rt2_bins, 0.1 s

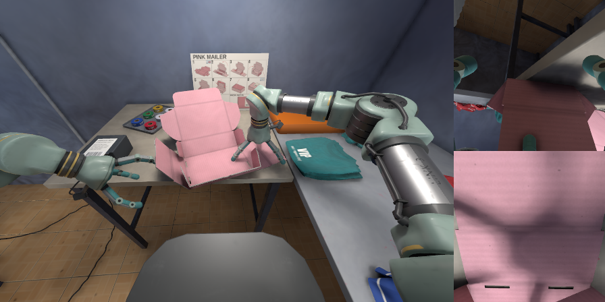R 576 -142 858, 5 -11 -99, -98 19 -7, 142, tips 0 -109 127, 96 55 128, -96 55 128. L 396 254 913, 25 -62 -74, 58 71 -40, 130, tips 0 71 147, 60 -35 147, -68 -39 144. Base. Camera 106 0 1294, 74 -2 -67, -2 -100 0

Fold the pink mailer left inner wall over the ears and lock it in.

0 128 128 139 128 128 128 0 128 128 128 128 128 128 128 128 128 125 137 123 139 131 129 28 128 128 128 128 128 128 129 129 129 128 128 128
